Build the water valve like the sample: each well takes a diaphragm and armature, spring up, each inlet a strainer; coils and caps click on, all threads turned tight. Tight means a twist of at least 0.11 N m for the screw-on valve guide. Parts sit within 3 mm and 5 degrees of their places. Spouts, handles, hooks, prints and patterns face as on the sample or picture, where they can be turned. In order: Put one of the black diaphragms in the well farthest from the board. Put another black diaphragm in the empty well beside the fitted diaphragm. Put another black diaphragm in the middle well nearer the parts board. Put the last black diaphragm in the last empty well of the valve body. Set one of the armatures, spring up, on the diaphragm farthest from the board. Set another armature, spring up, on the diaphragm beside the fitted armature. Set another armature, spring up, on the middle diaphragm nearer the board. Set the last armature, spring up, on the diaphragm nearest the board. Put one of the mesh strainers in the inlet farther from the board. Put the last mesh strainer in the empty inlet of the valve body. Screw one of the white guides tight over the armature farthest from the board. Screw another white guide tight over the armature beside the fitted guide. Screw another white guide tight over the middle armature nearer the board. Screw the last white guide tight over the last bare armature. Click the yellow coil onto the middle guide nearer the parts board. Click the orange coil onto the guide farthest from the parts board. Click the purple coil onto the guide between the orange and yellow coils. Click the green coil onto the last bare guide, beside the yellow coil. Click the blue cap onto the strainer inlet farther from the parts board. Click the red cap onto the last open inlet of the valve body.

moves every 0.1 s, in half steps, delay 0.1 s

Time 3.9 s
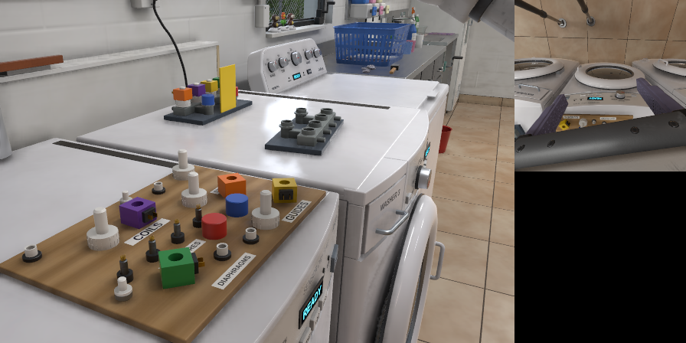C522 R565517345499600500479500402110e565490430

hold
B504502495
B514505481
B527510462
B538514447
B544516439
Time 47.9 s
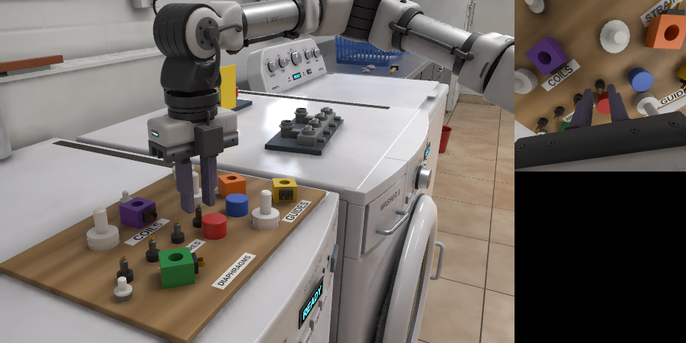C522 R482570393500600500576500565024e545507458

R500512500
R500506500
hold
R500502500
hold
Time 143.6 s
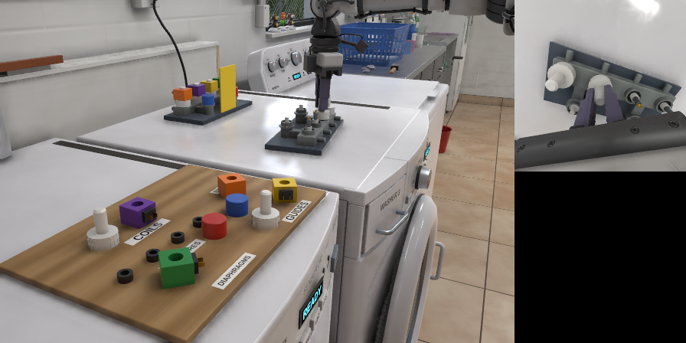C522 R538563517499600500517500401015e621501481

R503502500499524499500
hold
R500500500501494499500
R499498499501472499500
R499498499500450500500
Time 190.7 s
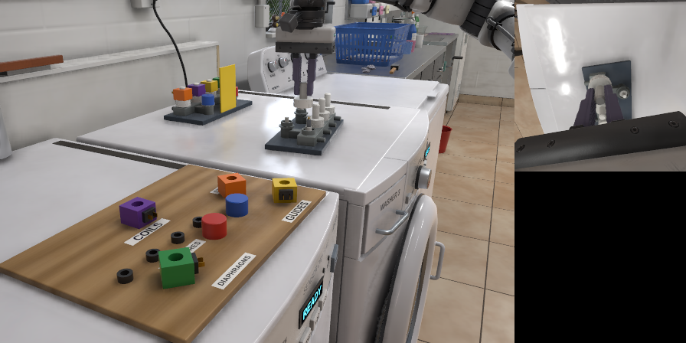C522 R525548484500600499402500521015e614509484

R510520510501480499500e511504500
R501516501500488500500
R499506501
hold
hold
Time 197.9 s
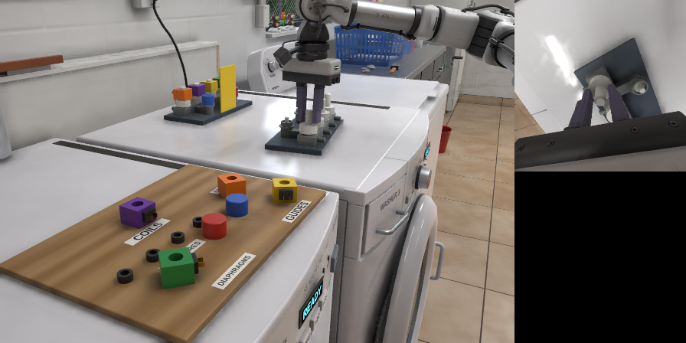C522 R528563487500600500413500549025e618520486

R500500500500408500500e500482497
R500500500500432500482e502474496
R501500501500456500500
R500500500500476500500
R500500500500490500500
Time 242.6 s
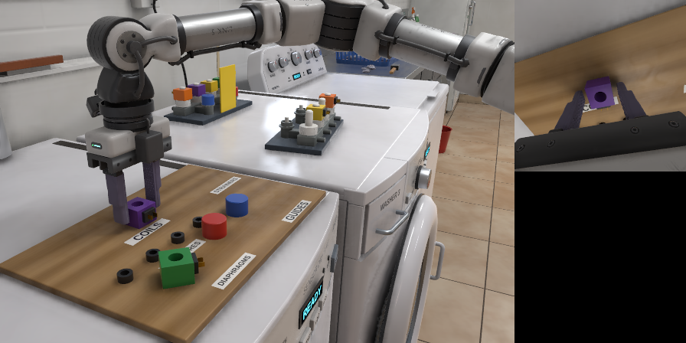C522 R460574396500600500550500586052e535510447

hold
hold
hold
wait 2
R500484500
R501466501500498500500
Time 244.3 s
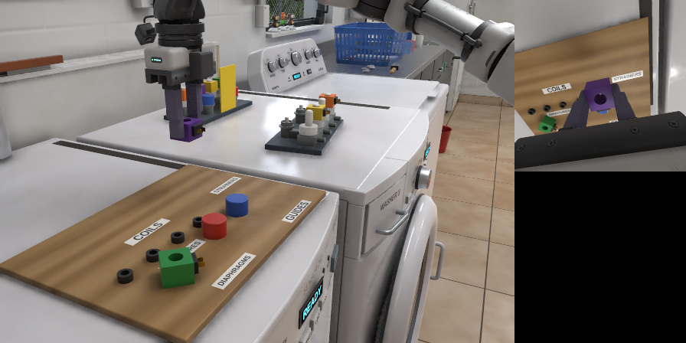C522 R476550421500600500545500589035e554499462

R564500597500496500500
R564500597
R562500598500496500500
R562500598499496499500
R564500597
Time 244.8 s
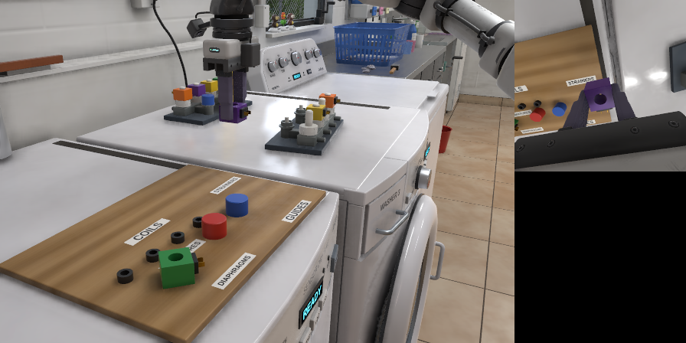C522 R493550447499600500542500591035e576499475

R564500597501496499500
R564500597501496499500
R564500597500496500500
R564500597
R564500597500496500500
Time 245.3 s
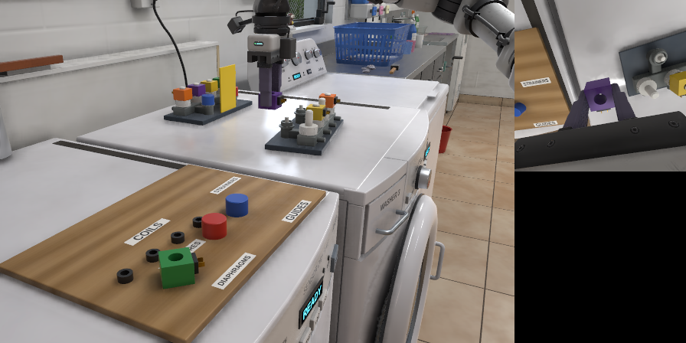C522 R509550472500600500539500592035e597502482

R564498597
R564500600501496499500
R562500598
R562502598500496500500
R562500595500496500500
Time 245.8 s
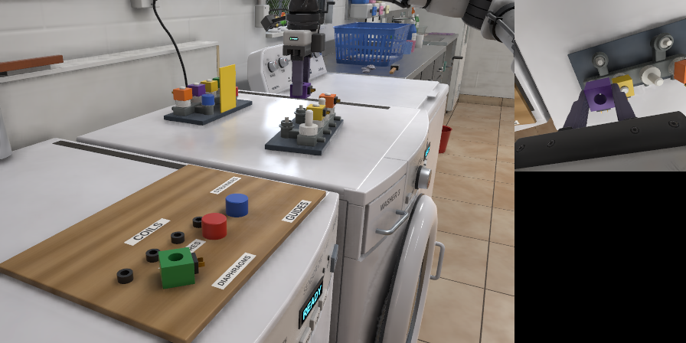C522 R525550497500600500536500593035e613505483

R560502589
R549502575501496499500
R537506556
R520514533e508516503
R510520513500498500500
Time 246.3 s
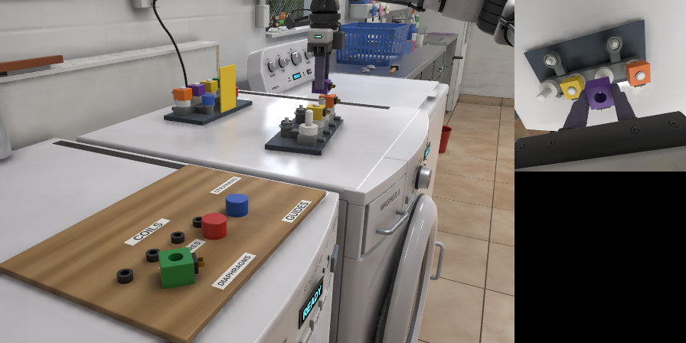C522 R538551517500600500533500594035e620508483

R501514501
hold
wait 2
R500500500
R500502500
R500504500
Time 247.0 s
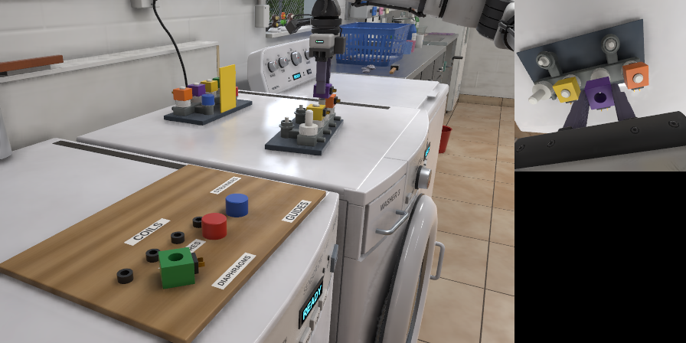C522 R538553517500600500532500595035e621510484

R500508500
R500510500
R500512500
R500512500
R500512500
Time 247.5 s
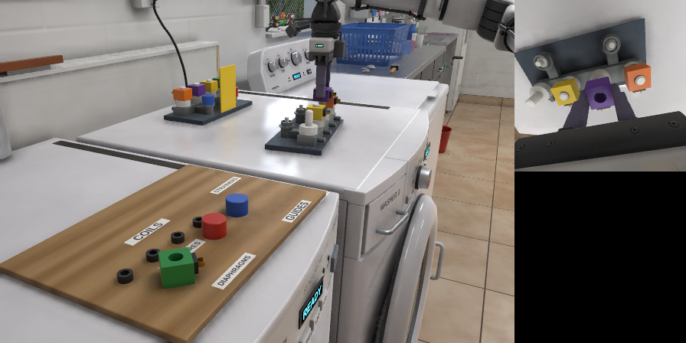C522 R538556517500600500533500595035e621511484

R500512500
R500512500
R500512500
R501510499
R501510499
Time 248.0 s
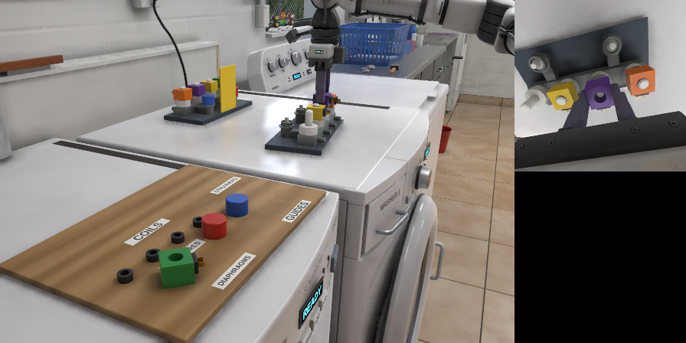C522 R538559517500600500533500595035e622513484

R500512500
R500512500
R500512500
hold
hold
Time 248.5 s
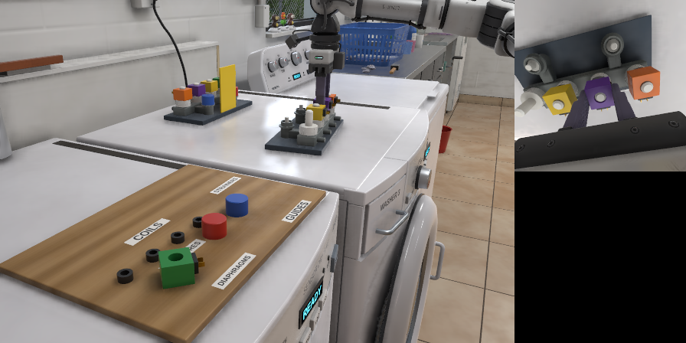C522 R539562518500600500533500595035e622514485

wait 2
R500504500
R500510500
R499512499
R499516499
R499522499
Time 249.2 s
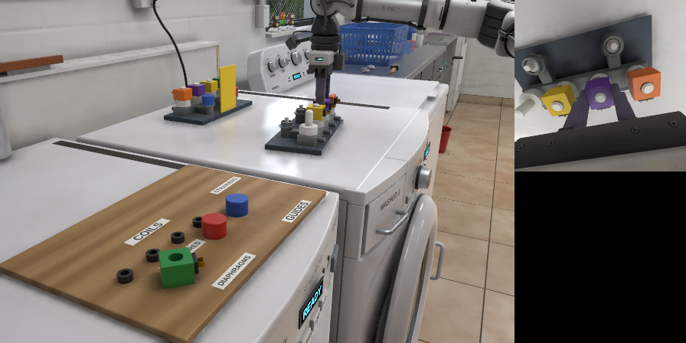C522 R539562517500600500533500595035e622515485

R500526500
R500532500
R500536500
R499540499
R500544497
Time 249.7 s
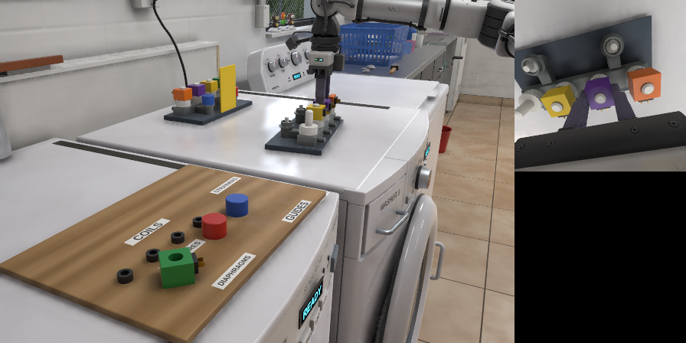C522 R538563518500600501533500595035e622515485

R497502503500500500500
R499500501499500499500
hold
hold
hold
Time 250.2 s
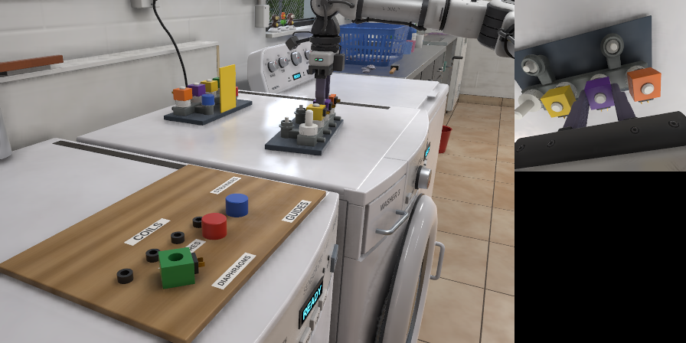C522 R538563518500600501533499595035e622515485

hold
R500498497
R500496497
hold
hold
R500494497
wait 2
R500498500500500500500
hold
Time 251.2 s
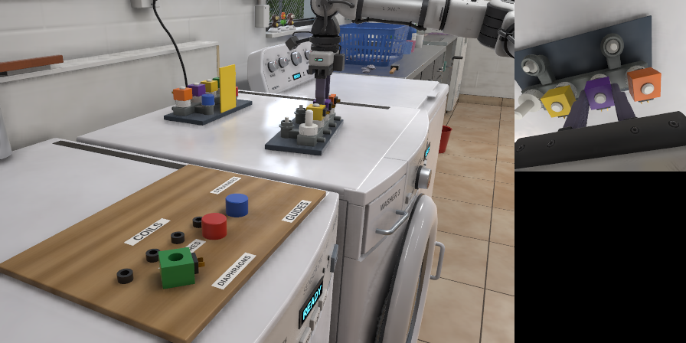C522 R538563518500600501533499595035e623514485

hold
hold
R500500500
hold
hold
hold
R500500500500500500510
R500500500500500500509
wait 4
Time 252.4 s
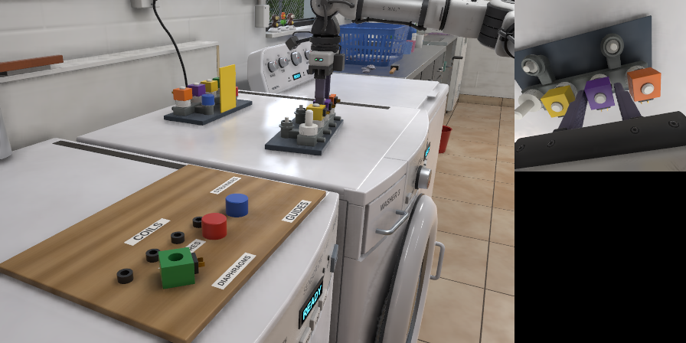C522 R538562518500600501533499595044e622514485

R500496500
R500478500
R499464496499500499500
R495458483499496499500
R487460466500492500508
R476468440500490500500
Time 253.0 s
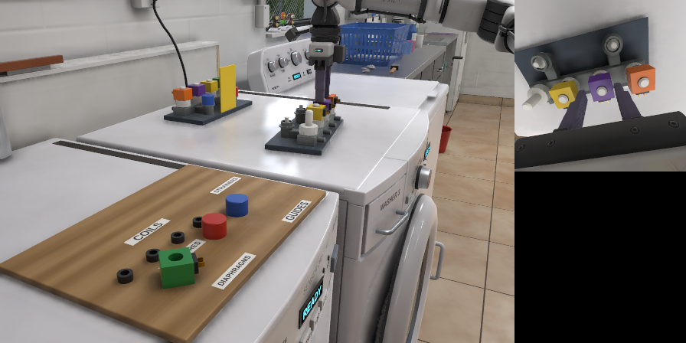C522 R538557516500600500532500595044e621511484

R466476414500490500500
R461486397499488501500
R458492391500488500500
R458496388500488500500
R458498388500488500500
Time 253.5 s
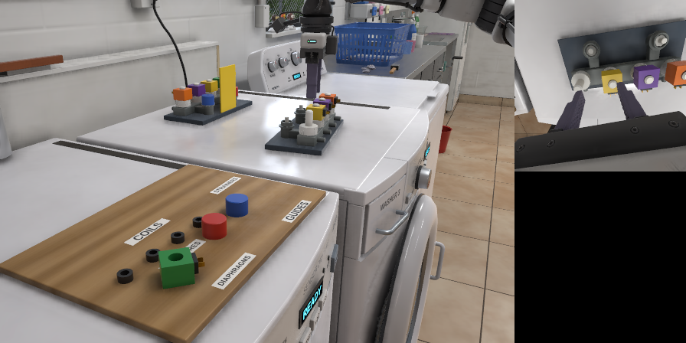C522 R530551494500600500522499598052e619507483

R459500390497488500500
R458500391497488500500
R457500390499488501500
R458500388500488500500
R459500390500488500500
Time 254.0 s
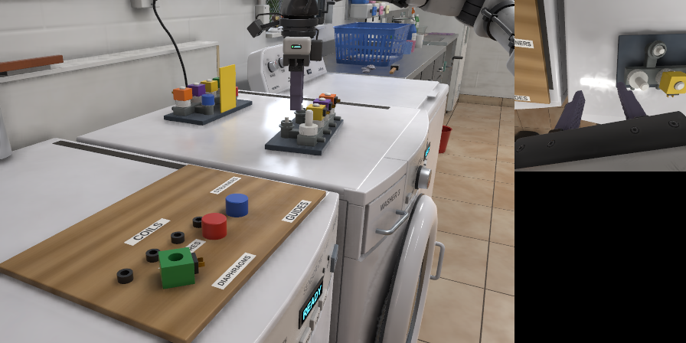C522 R519551466500600500512500599052e607504483

R459500390499488499500
R458500391499488501500
R458500391499488501500
R458498391500488500500
R458498388500488500500e403512476
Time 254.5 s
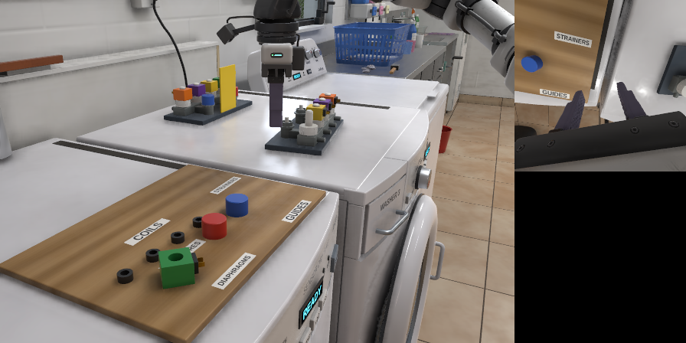C522 R509551440500600500502500600052e588500479

R458500388500488500500e398526473
R457502390497488500500e402516463
R458502391500488500500e409498451
R459500390500488500500
R459500390500488500500
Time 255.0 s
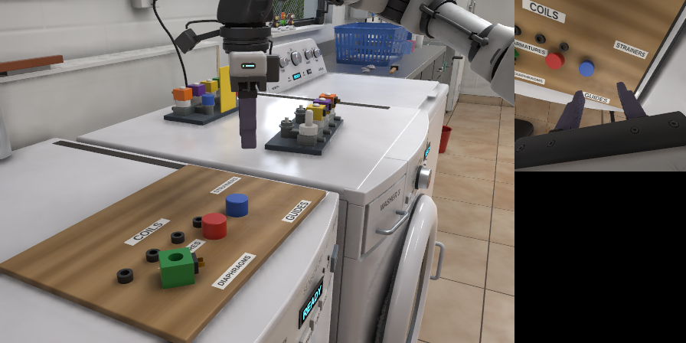C522 R498551408501600500490500599052e563501470

R458500391499490501500
R457502390500488503500
R458506391500488503500
R458514391500488500500
R461524400500488500500
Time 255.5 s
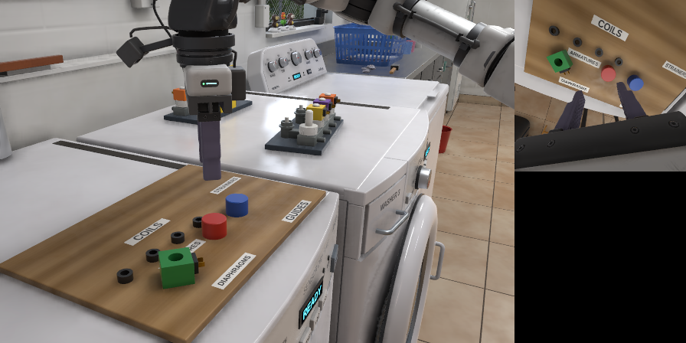C522 R487551380500600501479500598052e542500451

R468536417499488501500
R478544441499488501500
R488544470499490501500
R495536489
R499520499500498500500
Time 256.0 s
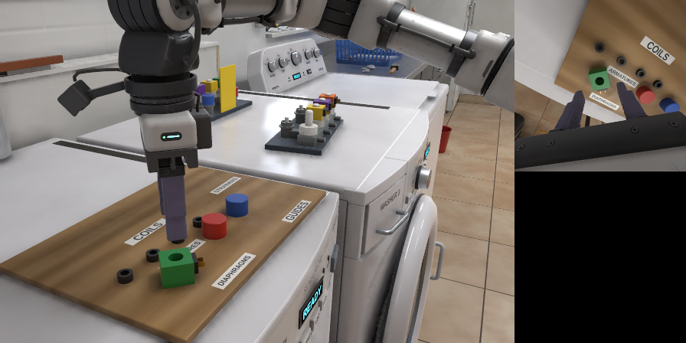C522 R480560361500600500469500595052e530505436

R501506501500498500500
hold
hold
R503512500500502500500
R504528502500504500500
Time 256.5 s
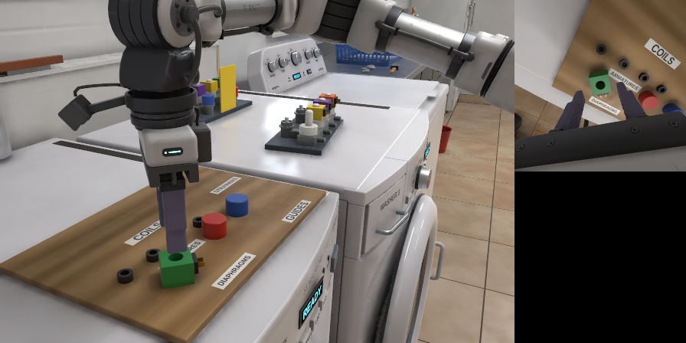C522 R480563361500600500468500595052e530506436

R503544503
R501548501500502500500
R500542500
R500528500500500500471
R500514500
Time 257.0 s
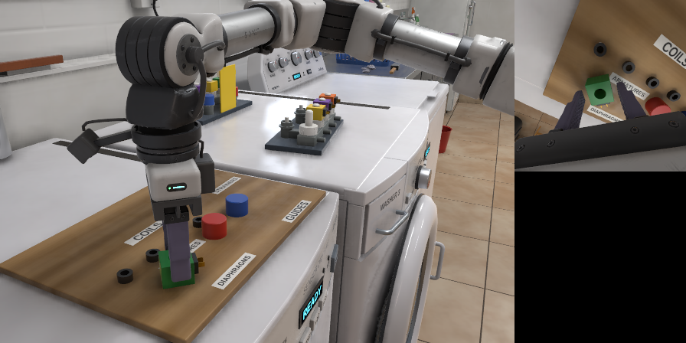C522 R480572361500600500470500595052e529510437

R500506500
hold
R500502500
hold
hold
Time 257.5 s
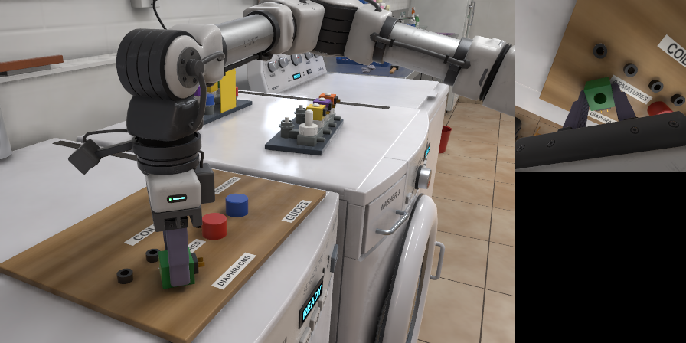C522 R480574361500600500470500595036e529511437

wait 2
R500484500500504500500
R501466501500508500500
R504440510500510500500
R508426520500512500500
R513424537500512500500
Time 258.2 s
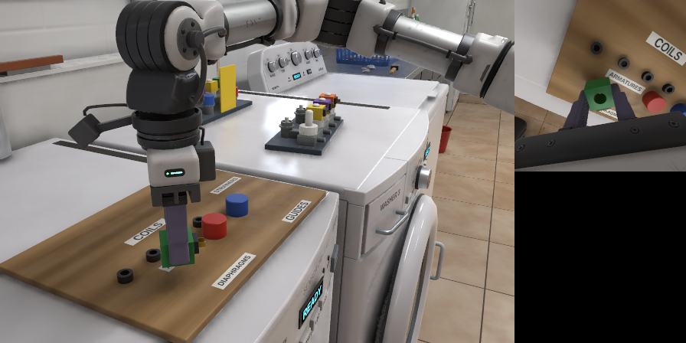C522 R481566362500600500475500597035e530508438

R518432551500512500500
R525444570500512500500
R533456584500512500500
R538470599500512500500e564490574
R541482604500514497500
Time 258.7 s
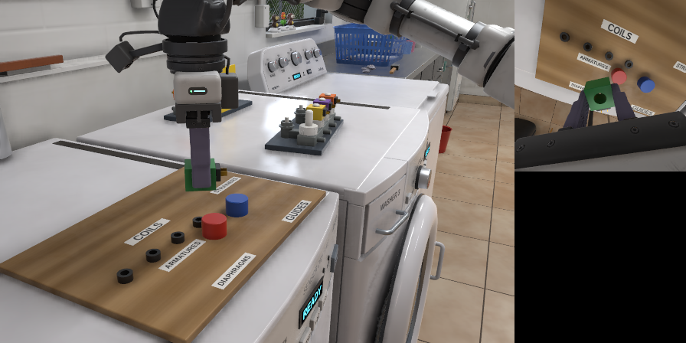C522 R487551379499600500486500599035e541499449

R542494609500514497500
R542498609500512500500
R542500609500512500500
R542498609500512500500
R542500609501512499500
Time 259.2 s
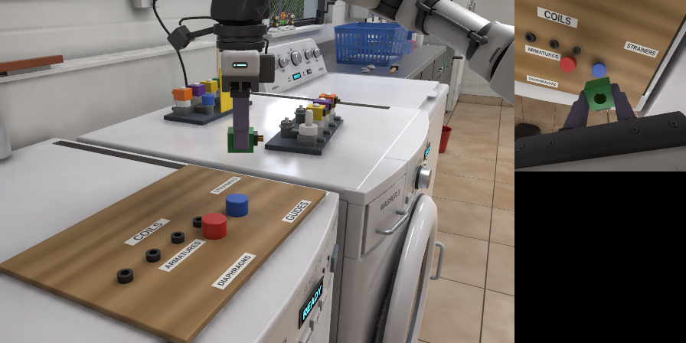C522 R498550407500600500498500600035e561499468

R542500609501512499500
R542500609500512497500
R543500610500512500500e587520537
R541500610500512500500
R541500610500512500500
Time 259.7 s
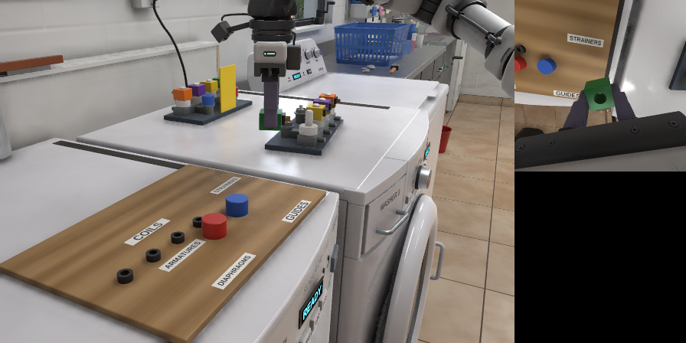C522 R508550433500600500507500600035e585503480

R542500609501512499500
R542500609501514499500
R542500609500514500500
R541500610500512500500
R541502607500512500500
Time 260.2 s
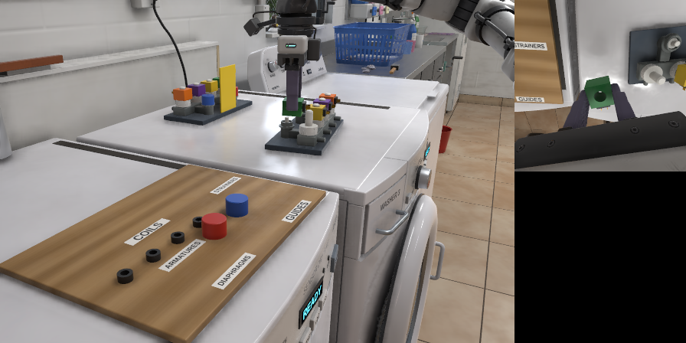C522 R519550464500600499520501598035e605507484

R539502603501512499500
R534504586503512500500
R525504564503512500500
R512512536500510500500
R505520514500508500500
